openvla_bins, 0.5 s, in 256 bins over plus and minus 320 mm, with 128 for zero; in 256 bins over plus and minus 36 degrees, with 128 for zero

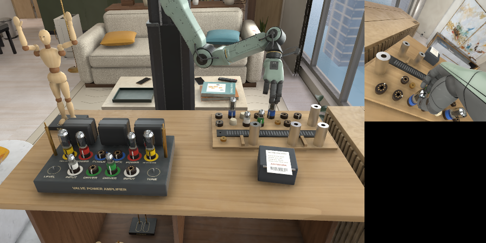R 400 -105 1242, 4 84 54, -25 53 -81, 28, tips 20 33 149, 31 80 150, 8 80 150, -13 48 80. Base. Camera 703, -4 -84 -53

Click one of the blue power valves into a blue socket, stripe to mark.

128 130 129 128 128 128 18 129 137 125 127 124 127 128 124 127 128 128 127 128 128 128
